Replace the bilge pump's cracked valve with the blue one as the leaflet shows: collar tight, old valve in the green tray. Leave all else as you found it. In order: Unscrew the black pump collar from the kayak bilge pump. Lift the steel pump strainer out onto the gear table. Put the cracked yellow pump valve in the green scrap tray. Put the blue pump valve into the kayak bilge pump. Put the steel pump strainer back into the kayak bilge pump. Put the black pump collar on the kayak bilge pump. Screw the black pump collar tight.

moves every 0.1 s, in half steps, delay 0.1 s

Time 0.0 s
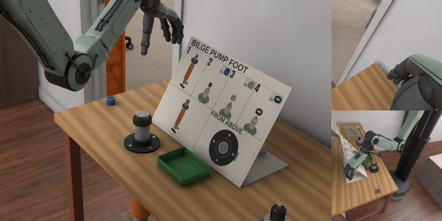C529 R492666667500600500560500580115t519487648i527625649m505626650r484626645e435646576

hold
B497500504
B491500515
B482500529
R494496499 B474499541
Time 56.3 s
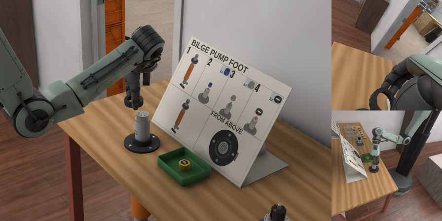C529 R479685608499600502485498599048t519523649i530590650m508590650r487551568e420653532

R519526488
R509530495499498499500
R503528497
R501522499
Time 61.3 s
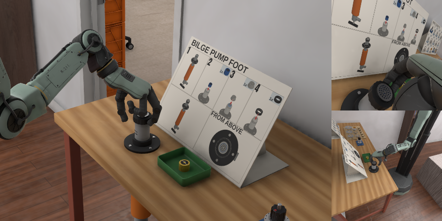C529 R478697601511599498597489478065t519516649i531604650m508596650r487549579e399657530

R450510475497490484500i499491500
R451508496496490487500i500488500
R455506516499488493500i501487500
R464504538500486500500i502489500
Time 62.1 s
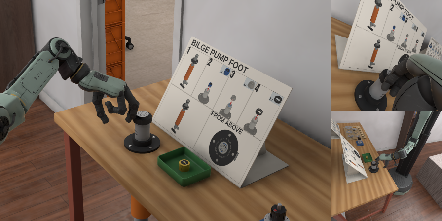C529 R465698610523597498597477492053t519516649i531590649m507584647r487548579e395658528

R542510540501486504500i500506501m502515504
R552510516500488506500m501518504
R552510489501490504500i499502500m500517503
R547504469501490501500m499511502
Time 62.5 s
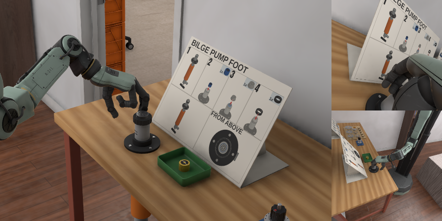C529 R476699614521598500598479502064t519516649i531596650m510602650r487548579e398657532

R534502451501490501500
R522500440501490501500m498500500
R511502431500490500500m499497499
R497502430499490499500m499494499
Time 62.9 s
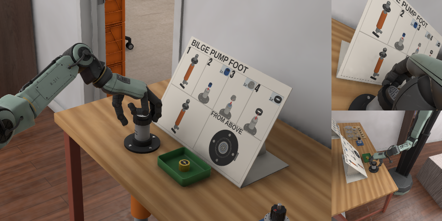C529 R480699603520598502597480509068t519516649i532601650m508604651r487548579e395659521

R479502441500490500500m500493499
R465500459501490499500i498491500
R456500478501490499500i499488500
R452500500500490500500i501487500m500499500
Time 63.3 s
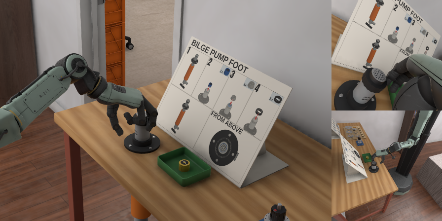C529 R474700593520598504597479516064t519516649i528600650m508597650r487548579e388660510

R455502522500488500500i502490500m500499500
R464502543500486500500i502495500
R474504564499486501500i503501500
R489504569499488501500i503505500
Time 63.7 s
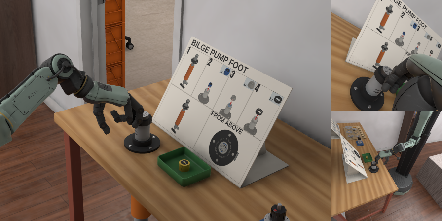C529 R465699601521598505595478524053t519516649i530589650m506587648r487548579e388660509

R505506568500488503500i502506501
R525510555500486503500i500506500m502514503
R541512536500486503500m502519504
R551510508498488504500m501519504
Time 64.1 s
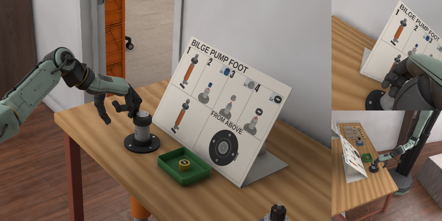C529 R468699612521597507592478532059t519516649i531595650m509591649r487548579e391660517

R554506489501490504500m500514502
R550502469501492504500m499508501
R542498451498492507500m498501500
R534496442495490510500m498497500
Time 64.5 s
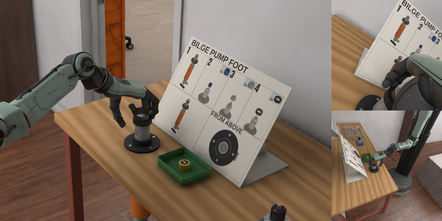C529 R480700604516599507590483540068t519516649i532599650m509605651r487548579e393660517

R522496437494490511500m499493499
R518496446494490511500i498494500m500492499
R526494472494490511500i498491500
R522494510494492511500t500502500i499500500m500499500
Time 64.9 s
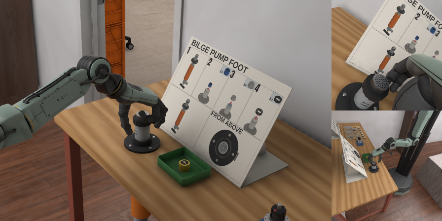C529 R484699595508600504588491547063t519516649i530597650m508597650r487548579e394659516

R500494554494494511500t500504500i500505500m500497500
R487494566494496508500m500495500
R491496538t500504500m500495500
Rt500504500i500501500m500495500
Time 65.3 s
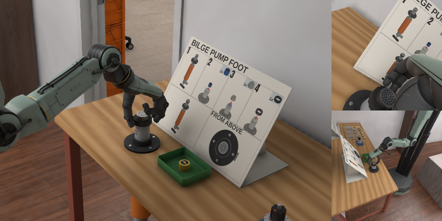C529 R483698605502600500587498550060t518518649i530602650m508592650r487548579e400658524

R497498497t501500500m500495500
Rt501499500m500495500
Rt501503499i500497500m500498499
Rt501515498i500492500m499493498r500500498
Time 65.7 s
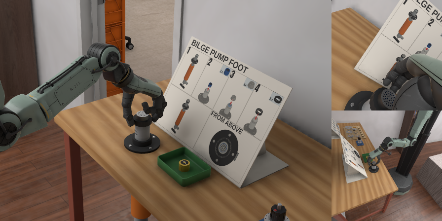C529 R483698605502600501587498550058t519519649i530602650m508590650r487548579e400658524

Rt502525496i499488500m499489497r500500496
R500498500t502526494i499489499m500488496
R501498501500502500500t502527494i500490499m500484496r500500496
R503500503500504500500t502527494i500492499m500482495r500500497
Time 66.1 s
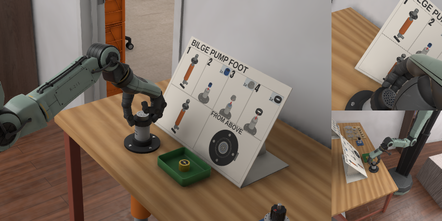C529 R482698605502600501587498549049t519523648i530591650m508590650r487548575e400658524

R503498503500504500500r500500497
R503498503500504500500r500501497
R503498503500504500500r500501497
R500500500500498500500
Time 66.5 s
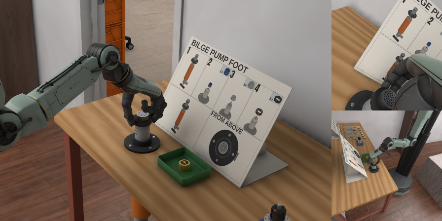C529 R482698605501600500588499547048t519523649i530590650m509590650r487549570e400658524

Ri499494499r500501497
hold
hold
Rr499502499
R501500501500504500500
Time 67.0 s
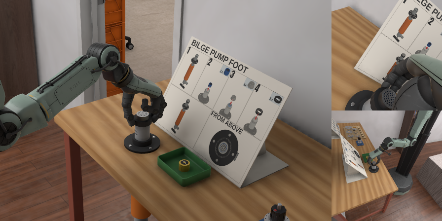C529 R482698605502600501587498549048t519523649i530590650m509590650r487550568e400658524

R501498501500508500500
R503498503500514500500
R503498503500524500500
R501498501500530500500
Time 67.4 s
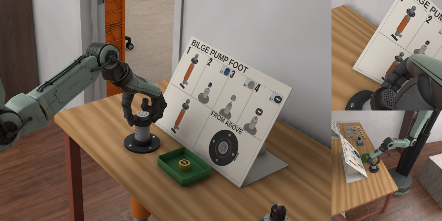C529 R482698605501600500592499539048t518523649i530590649m509590650r486552567e400658525

R501498501500532500500
R501498501500530500500t505528494
R503498500500522500500
R503498500500514500500
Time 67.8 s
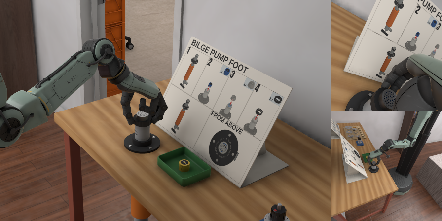C529 R482698605501600500598499520048t517523649i530590649m509590650r486552567e401658528

R503498500500512500500
R501498501500512500500t507528494
R501498501500512500500
R503498500500512500500
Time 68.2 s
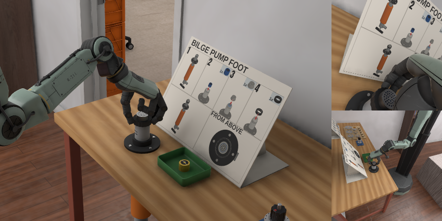C529 R482698605501600500599499513048t517523648i530590649m509590650r486552567e402657529

R503498500500514500500t508528494m498482495
R501498501500514500500
R501498501500512500500
R501498501500512500500t509528493
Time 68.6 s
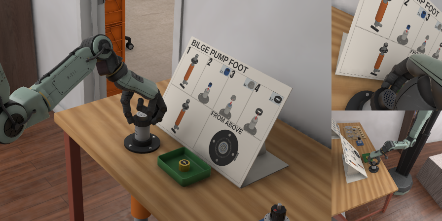C529 R482698605502600500600498505048t517523648i530590649m508589650r486552567e402657530

R501498501500512500500
R503498503500516500500
R503498503500524500500
R503498503500524500500
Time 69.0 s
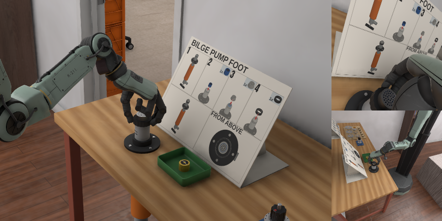C529 R482698605501600500600499494048t519523648i530590649m507589650r486552567e403656533

R501498501500516500500
hold
hold
R501498501500496500500t508522496i499495499m500486496
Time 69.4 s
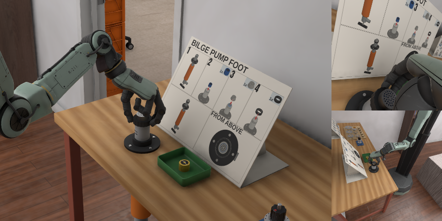C529 R482698605502600500599498486047t516523648i531590649m508589650r486552567e404656534

R501498501500492500500t503508499i499498500m500495499
R503498500500496500500t499500500i500501500m500501500
Rt499500500
Rt499500500i500501500m500501500
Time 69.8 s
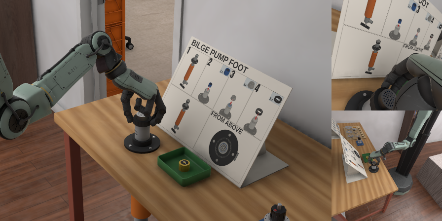C529 R483698605502600500600498490051t516520649i531591649m508590650r486552567e404656533

R501496501500500500500i500501500m500501500
R500480500t500499500i500503500m500503500
R499458499t502495499i500507500m500507499r500499503
R495432494t503491499i500510500m500509499r500499506
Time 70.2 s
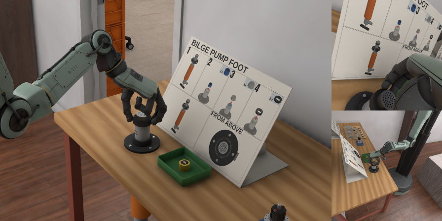C529 R483693605502600500600498490057t516518648i531594649m508594650r486552568e404656534

R484414485t503491500i500509501m500508500r500499506
R466418466t502495500i500505500r501499506
R450434451t501499501i500501500r501499505
R449448449i500499500r500498505
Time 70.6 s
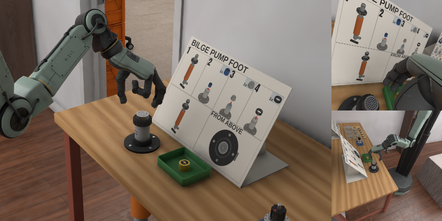C529 R478678600502600500600498490073t519510648i531603650m508602650r486550575e402657532

R457460455
R470474470r500499502
R481484482
hold
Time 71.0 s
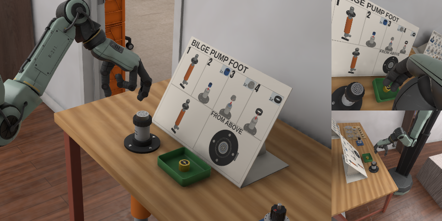C529 R469670592502600500600498490072t519511649i531602650m508602650r486548579e399658528

R497500497
hold
hold
hold
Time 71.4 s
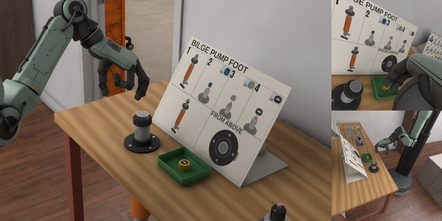C529 R469669591502600500600498490072t519511649i531602650m508602650r487548580e399658528

hold
hold
hold
hold
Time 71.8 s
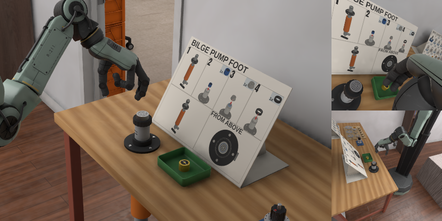C529 R469669591502600500600498490072t519511649i531602650m508602650r487548580e399658528

hold
hold
hold
hold
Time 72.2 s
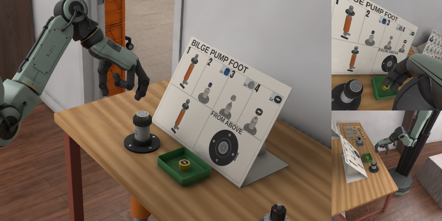C529 R469669591502600500600498490072t519511649i531602650m508602650r487548580e399658528

done
